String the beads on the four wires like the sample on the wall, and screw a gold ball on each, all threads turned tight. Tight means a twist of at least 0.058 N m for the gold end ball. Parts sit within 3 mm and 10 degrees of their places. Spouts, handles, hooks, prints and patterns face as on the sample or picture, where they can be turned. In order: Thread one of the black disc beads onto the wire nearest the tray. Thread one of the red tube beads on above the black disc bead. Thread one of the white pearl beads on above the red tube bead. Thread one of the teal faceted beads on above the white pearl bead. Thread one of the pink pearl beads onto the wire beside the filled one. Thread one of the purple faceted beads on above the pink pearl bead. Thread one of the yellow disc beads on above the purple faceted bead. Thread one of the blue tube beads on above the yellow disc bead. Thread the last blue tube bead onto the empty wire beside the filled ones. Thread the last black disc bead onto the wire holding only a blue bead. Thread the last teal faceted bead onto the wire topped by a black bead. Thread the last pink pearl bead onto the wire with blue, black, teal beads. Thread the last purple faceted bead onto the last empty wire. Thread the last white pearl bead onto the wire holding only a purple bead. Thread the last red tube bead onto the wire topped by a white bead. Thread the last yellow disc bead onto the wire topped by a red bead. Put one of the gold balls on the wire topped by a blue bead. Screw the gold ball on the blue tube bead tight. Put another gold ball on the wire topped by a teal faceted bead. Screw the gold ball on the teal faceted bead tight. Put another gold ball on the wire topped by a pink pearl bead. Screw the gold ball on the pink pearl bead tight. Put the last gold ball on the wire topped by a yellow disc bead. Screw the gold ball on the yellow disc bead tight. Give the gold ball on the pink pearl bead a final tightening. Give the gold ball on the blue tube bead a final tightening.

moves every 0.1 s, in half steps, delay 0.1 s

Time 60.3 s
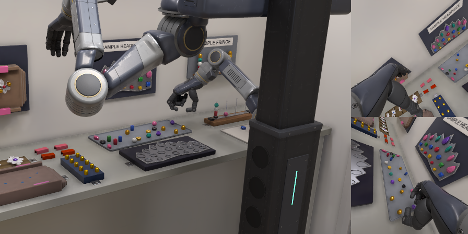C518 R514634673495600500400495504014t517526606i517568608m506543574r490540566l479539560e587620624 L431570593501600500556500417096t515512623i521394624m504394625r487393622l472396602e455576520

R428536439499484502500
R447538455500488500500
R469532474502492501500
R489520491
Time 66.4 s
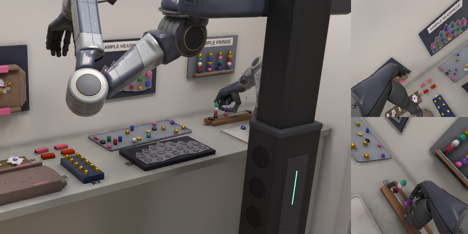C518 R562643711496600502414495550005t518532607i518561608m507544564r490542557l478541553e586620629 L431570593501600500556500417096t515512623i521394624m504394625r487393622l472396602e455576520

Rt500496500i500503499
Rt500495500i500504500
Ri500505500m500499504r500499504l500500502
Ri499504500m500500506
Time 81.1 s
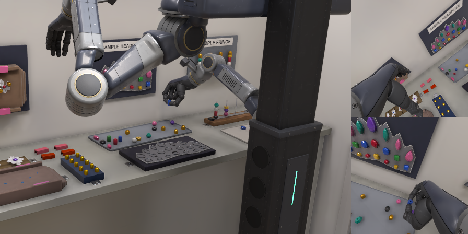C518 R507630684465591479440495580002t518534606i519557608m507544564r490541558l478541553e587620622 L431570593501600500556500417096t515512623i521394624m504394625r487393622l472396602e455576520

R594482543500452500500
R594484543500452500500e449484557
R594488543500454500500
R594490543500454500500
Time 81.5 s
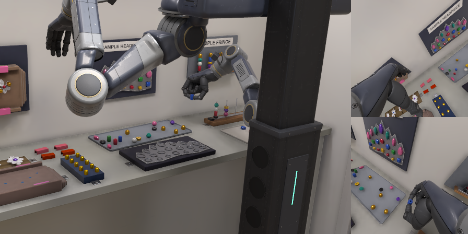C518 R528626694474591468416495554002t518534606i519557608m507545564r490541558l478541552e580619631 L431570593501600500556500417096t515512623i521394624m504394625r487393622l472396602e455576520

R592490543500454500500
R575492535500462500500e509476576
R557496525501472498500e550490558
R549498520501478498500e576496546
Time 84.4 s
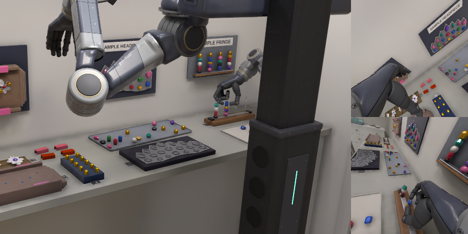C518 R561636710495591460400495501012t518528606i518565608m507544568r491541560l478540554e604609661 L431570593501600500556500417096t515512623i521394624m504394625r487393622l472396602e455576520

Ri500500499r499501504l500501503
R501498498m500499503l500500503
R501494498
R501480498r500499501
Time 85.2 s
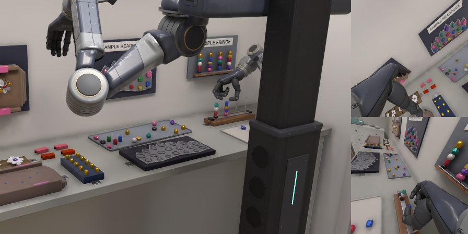C518 R559631708495592460400495502012t518528606i518566607m506543574r490540566l478539560e604609661 L431570593501600500556500417096t515512623i521394624m504394625r487393622l472396602e455576520

R412494434510518501500
R406498428511520499500
R406500428511520499500
R408504430511520499500
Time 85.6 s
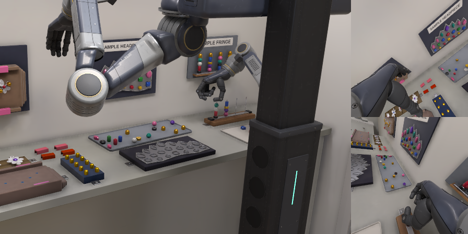C518 R541629695491595469401496515012t518528606i518566607m506543574r490540566l478539560e599616647 L431570593501600500556500417096t515512623i521394624m504394625r487393622l472396602e455576520

R408506430511520499500
R408508430511518499500
R408508430513518498500
R408510430511520496500
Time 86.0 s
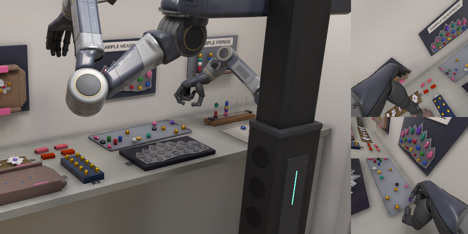C518 R519630679489597478404495529012t518528606i518566607m506543574r490540566l478539560e596619636 L431570593501600500556500417096t515512623i521394624m504394625r487393622l472396602e455576520

R408512430511520496500
R409514431511520496500
R409514431511520496500
R409516431511520496500
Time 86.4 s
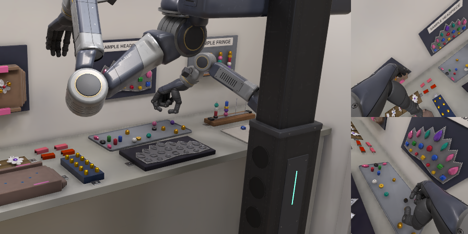C518 R498633664490599489409496542012t518528606i518566607m506543574r490540566l478539560e592619635 L431570593501600500556500417096t515512623i521394624m504394625r487393622l472396602e455576520

R408518432511520496500e433480543
R409522434510520495500
R414526435510520495500
R426528442508516496500
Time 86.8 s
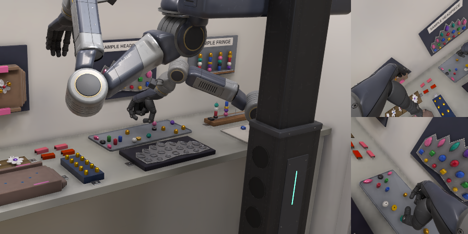C518 R477638649493600498416495555012t518528606i518566607m506543574r490540566l478539560e577615643 L431570593501600500556500417096t515512623i521394624m504394625r487393622l472396602e455576520

R444528455504514498500
R468524473501508498500
R489518488
R500510497
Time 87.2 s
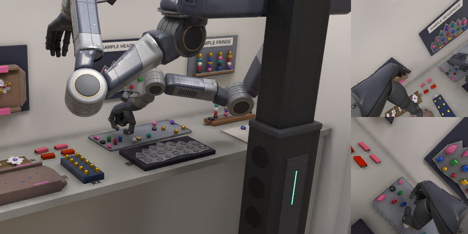C518 R464644639496600503422495562012t518528606i518566607m506543574r490540566l478539560e562609642 L431570593501600500556500417096t515512623i521394624m504394625r487393622l472396602e455576520

hold
R503498500500502500500
hold
hold
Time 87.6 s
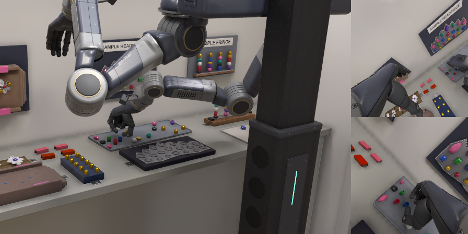C518 R464645639496600503422495563012t518528606i518566607m506543574r490540566l478539560e562609642 L431570593501600500556500417096t515512623i521394624m504394625r487393622l472396602e455576520

hold
hold
hold
R503510503
R503520503500498503500
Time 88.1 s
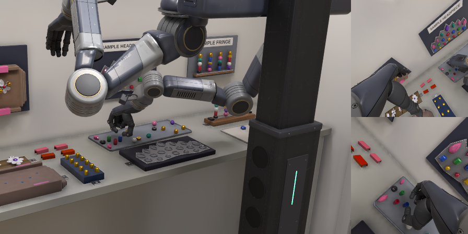C518 R464645639496600503423495563012t518528606i518566607m506543574r490540566l478539560e562609642 L431570593501600500556500417096t515512623i521394624m504394625r487393622l472396602e455576520

R503524503
R503522500t500504500i500496500
R503514500t499505500i500495500
R501506498
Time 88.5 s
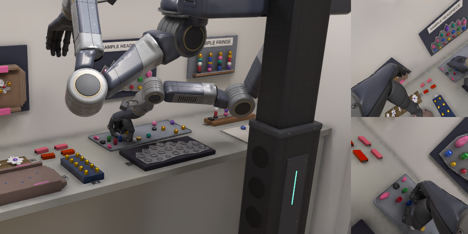C518 R464651639495600503422494562010t518529606i518564608m506543574r490540566l478539560e563610642 L431570593501600500556500417096t515512623i521394624m504394625r487393622l472396602e455576520

R503502500t500503500i501495500
R503500500i500495500
Rt500502500i500495500
Rt500502500i500495500
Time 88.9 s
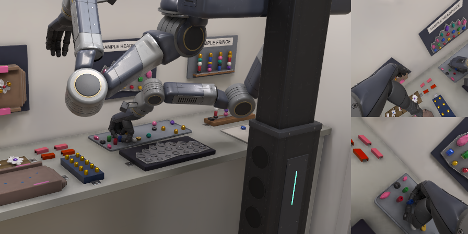C518 R464651639495600503422494562003t518533607i518559608m506543574r490540566l478539560e564610641 L431570593501600500556500417096t515512623i521394624m504394625r487393622l472396602e455576520

Rt500500499i500499499
Rt501502498i501497498m500500497r500500497l501500497
R503496500
R506478502t501504498i501496498m500500497
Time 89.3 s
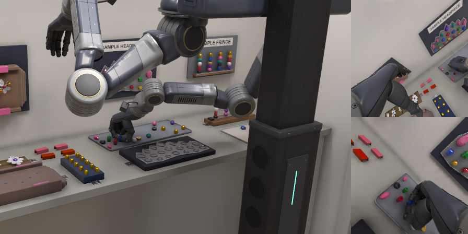C518 R464651639495600503422494562002t518533606i519557608m506543572r490540565l479539558e564610641 L431570593501600500556500417096t515512623i521394624m504394625r487393622l472396602e455576520

R514458509t500503499m500500497r500500497l501500497
R541444526m500500497
R572440548500498500500m500500497r500500497e554518514
R590448563500496500500m500500497r500501497l500501498
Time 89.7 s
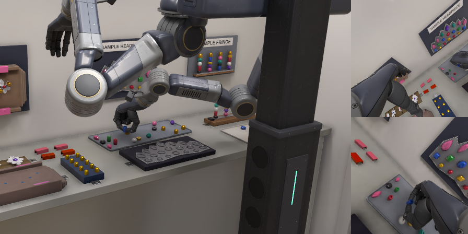C518 R470642644495600503422494562001t518534606i519557608m506543569r490540561l479539555e566611643 L431570593501600500556500417096t515512623i521394624m504394625r487393622l472396602e455576520

R599460568500494500500
R602468571501494498500
R602472571501496498500m500501498r500501499l500501499
R602476571498496499500
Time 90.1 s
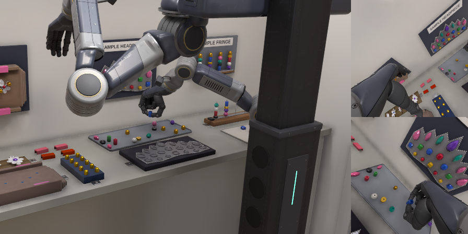C518 R491633659495600503420494559001t518534606i519557608m506543566r490541559l479540553e584617641 L431570593501600500556500417096t515512623i521394624m504394625r487393622l472396602e455576520

R603478574498494499500
R603482574501494498500r500501499l500500499
R604484572501496498500
R604486572500496500500
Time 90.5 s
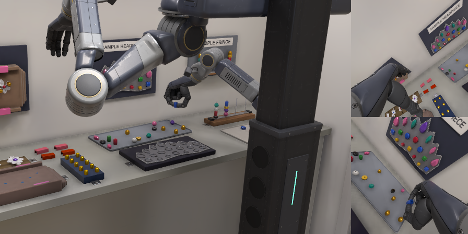C518 R513629676495600503417494556002t518534606i519557608m506544565r490542558l478541552e595620631 L431570593501600500556500417096t515512623i521394624m504394625r487393622l472396602e455576520

R604488572500494500500
R604490575
R604490575501496498500
R604492572501494498500
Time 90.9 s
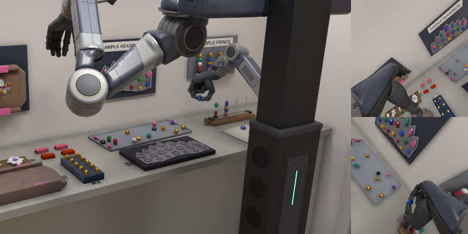C518 R536626692495600503416494554002t518534606i519557608m506544565r490542557l478541552e598621627 L431570593501600500556500417096t515512623i521394624m504394625r487393622l472396602e455576520

R604494572
R604496575500496500500
R601498572500494500500e522488555
R589500562
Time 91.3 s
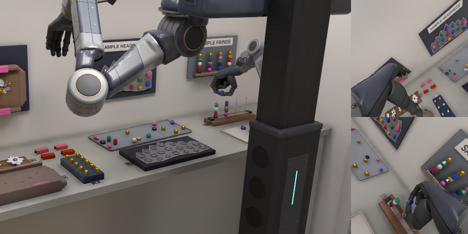C518 R559625709494600503414494550002t518534606i519557608m506544565r490542557l478541552e598620635 L431570593501600500556500417096t515512623i521394624m504394625r487393622l472396602e455576520

R572502548501498498500
R545504530501498498500
R524506515
R509504505
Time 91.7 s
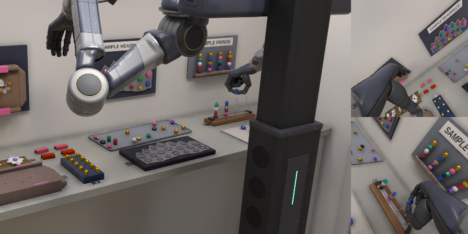C518 R572626719495600503413494548002t518534606i519557608m506544565r490542557l478541552e602617643 L431570593501600500556500417096t515512623i521394624m504394625r487393622l472396602e455576520

R503500500
hold
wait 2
R503510500
R503518500
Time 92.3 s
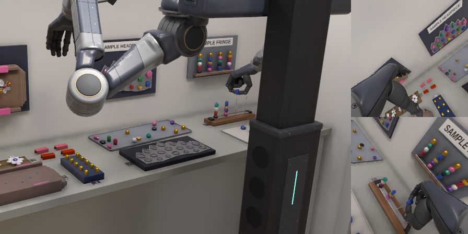C518 R573626719495600503413494548002t518534606i519557608m506544565r490542557l478541552e603617644 L431570593501600500556500417096t515512623i521394624m504394625r487393622l472396602e455576520

R503522500
R503524500
R503528500
R501536498
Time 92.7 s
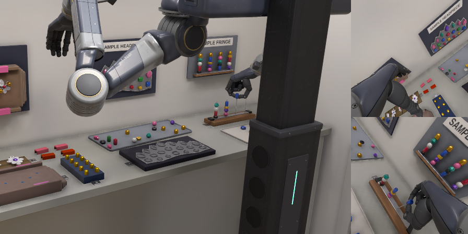C518 R573631719495600503413494548002t518534606i519557608m506544565r490542557l478541552e602618641 L431570593501600500556500417096t515512623i521394624m504394625r487393622l472396602e455576520

R501552498
R501560498
R501548498
R501530498500500500500i500497499
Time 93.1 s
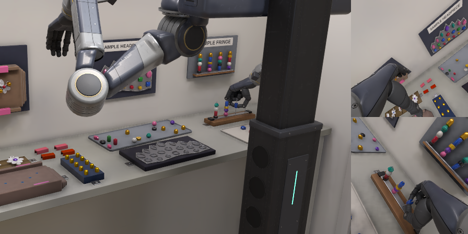C518 R573642719495600503413494548002t518534606i519557608m506544565r490542557l478541552e601619637 L431570593501600500556500417096t515512623i521394624m504394625r487393622l472396602e455576520

R501516498t500501500i500499500
R501506498t500499500i500501500
Rt500497500i500502499
Rt500496500i500503499
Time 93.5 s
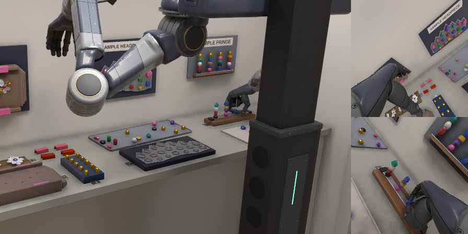C518 R573646719495600503413495548003t518533607i519558608m506544565r490542557l478541552e601619635 L431570593501600500556500417096t515512623i521394624m504394625r487393622l472396602e455576520

Rt500495500i500504500
Ri499506500m500499504r500499504l500499503
Rm500500506
Rt499499500i499505500m500499507
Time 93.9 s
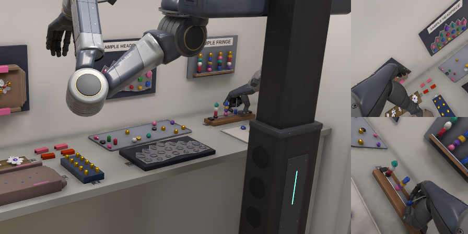C518 R573646719495600503413495548010t518528606i518562608m506544565r490542558l478541552e601619635 L431570593501600500556500417096t515512623i521394624m504394625r487393622l472396602e455576520

Rt499498500m500500506r500500502l501498503
Rr500500502l501498503
R503498500l501499503
R503494500r500500502
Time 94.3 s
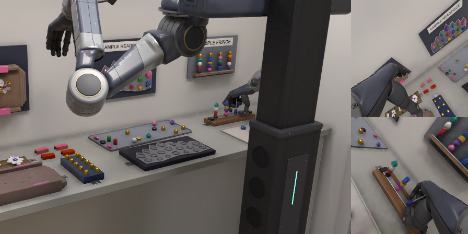C518 R573646719495600503413495548014t517526606i517567608m506543573r490541562l479538557e601619635 L431570593501600500556500417096t515512623i521394624m504394625r487393622l472396602e455576520

R501480498r500500502
R501464498l500501501
R503440500r500500502
R500424497l500501501
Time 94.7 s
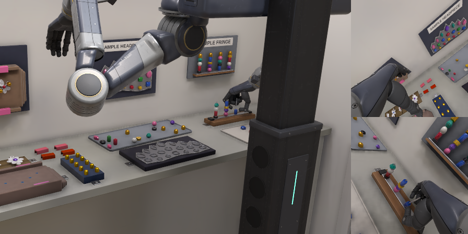C518 R573642719495600503413495548015t517526606i517567608m506543574r490541565l479539558e601619637 L431570593501600500556500417096t515512623i521394624m504394625r487393622l472396602e455576520

R478436486500502500500r500499501l500500501
R449462470499506502500
R424480454499510502500
R406490444500512500500
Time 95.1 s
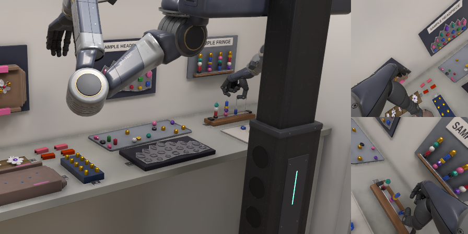C518 R567629716495600503414494550015t517526606i517567608m506543574r490540566l479539560e601618639 L431570593501600500556500417096t515512623i521394624m504394625r487393622l472396602e455576520

R400498439500512500500
R398502438500512500500
R397504439500512500500
R399508440500512500500
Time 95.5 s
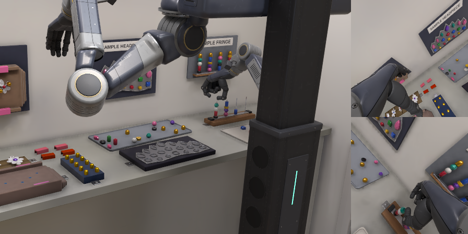C518 R545628703496600503419495558015t517526606i517567608m506543574r490540566l479539560e598620630 L431570593501600500556500417096t515512623i521394624m504394625r487393622l472396602e455576520

R400512442499514502500
R399514440499514502500
R400518439502512501500
R401522440502512501500
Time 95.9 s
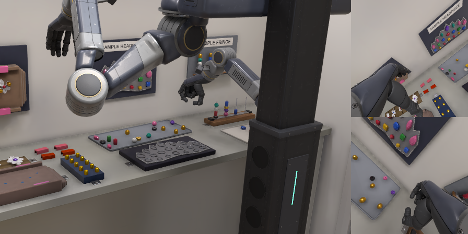C518 R522631689496600503425495566015t517526606i517567608m506543574r490540566l479539560e596620630 L431570593501600500556500417096t515512623i521394624m504394625r487393622l472396602e455576520

R404530443499514502500e474494541
R409536447499512502500
R427542456500510503500
R446544468500508503500
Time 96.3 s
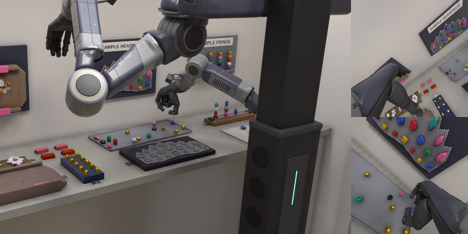C518 R500638677497600504431495573015t517526606i517567608m506543574r490540566l479539560e590619638 L431570593501600500556500417096t515512623i521394624m504394625r487393622l472396602e455576520

R471534481
R491522492
R501510498
hold
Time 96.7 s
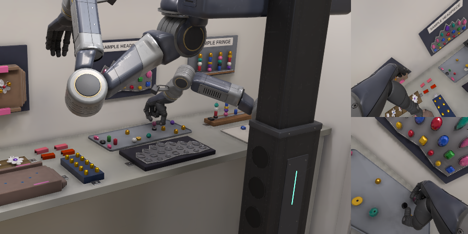C518 R492645672496600504434494575015t517526606i517567608m506543574r490540566l479539560e587618639 L431570593501600500556500417096t515512623i521394624m504394625r487393622l472396602e455576520

hold
R503500500
hold
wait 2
R503510500
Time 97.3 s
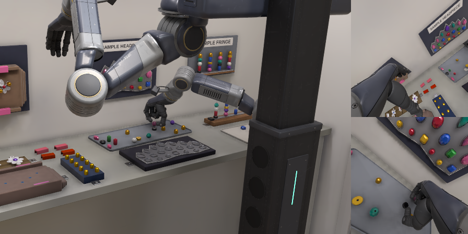C518 R492646672496600504434494575015t517526606i517567608m506543574r490540566l479539560e587618639 L431570593501600500556500417096t515512623i521394624m504394625r487393622l472396602e455576520

R504520501498502499500
R504524501
R503522500t500504500i500496500
R501516498t500505500i500495500
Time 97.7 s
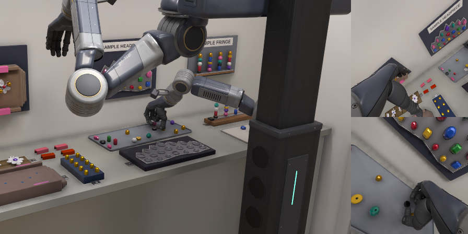C518 R492650672497600503435495576015t517526606i517567608m506543574r490540566l479539560e587619638 L431570593501600500556500417096t515512623i521394624m504394625r487393622l472396602e455576520

R501508498
Ri501495500
Rt501502500i501495500
Rt501502500i501495500
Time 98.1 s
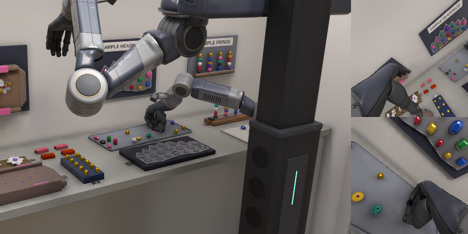C518 R492652672497600503435495575008t517530606i518563608m506543574r490540566l479539560e588619638 L431570593501600500556500417096t515512623i521394624m504394625r487393622l472396602e455576520

Rt501499500i500499500
Rt501502499i500498498m500500499r500500498l500500499
Rt501503499i500498498m500500497r500500497l501500497
R502498501t501504499i501496498
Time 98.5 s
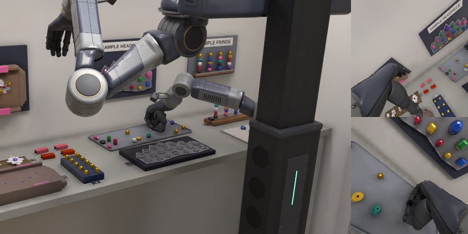C518 R492652672497600503435495575007t517530606i518560608m506543574r490540566l479539560e588619638 L431570593501600500556500417096t515512623i521394624m504394625r487393622l472396602e455576520

R504482501m500500497r500500497
R509460505m500500497r500500497l501500497
R528436516502496501500m500500497
R555424528502492501500m500500497r500500497
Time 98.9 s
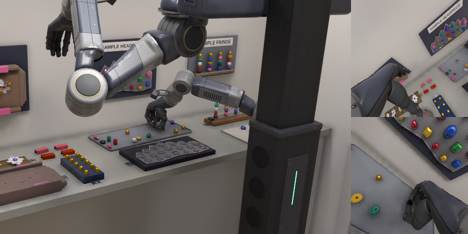C518 R493648673497600503435495576005t518532606i519560608m506544570r491540562l479539556e587619638 L431570593501600500556500417096t515512623i521394624m504394625r487393622l472396602e455576520

R577432542500490500500m500500497l500501498
R589444549498490499500
R597458553500488500500m500501498r499501499
R598468554500488500500
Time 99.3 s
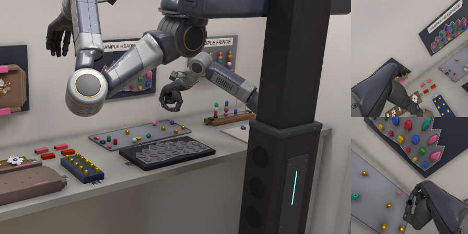C518 R508633681496600503430495571005t518532606i519560608m506544566r491540559l479540553e593620635 L431570593501600500556500417096t515512623i521394624m504394625r487393622l472396602e455576520

R600474556500488500500m500501499r499501499l500501499
R601478557501488498500
R603482555501488498500
R603486555500486500500r500502499
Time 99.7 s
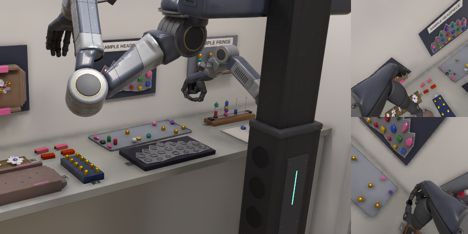C518 R530627694496600503424494564005t518532606i519560608m506545565r490541558l479541553e597621630 L431570593501600500556500417096t515512623i521394624m504394625r487393622l472396602e455576520

R603490558500486500500
R603492558500488497500
R601496557500488497500e519490542
R598500554500488500500
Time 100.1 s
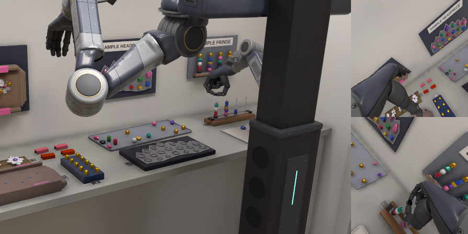C518 R552625707496600503418495556005t518532606i519560608m506545565r490542557l479541552e598620635 L431570593501600500556500417096t515512623i521394624m504394625r487393622l472396602e455576520

R585504545500490500500
R565506534500492500500
R543506521
R521506510501498498500
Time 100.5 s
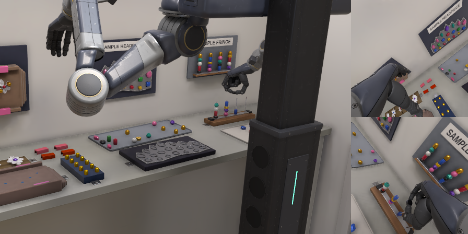C518 R570625717495600502413495550005t518532606i519560608m506545565r490542557l479541552e602617643 L431570593501600500556500417096t515512623i521394624m504394625r487393622l472396602e455576520

R507504504
hold
hold
R501500498
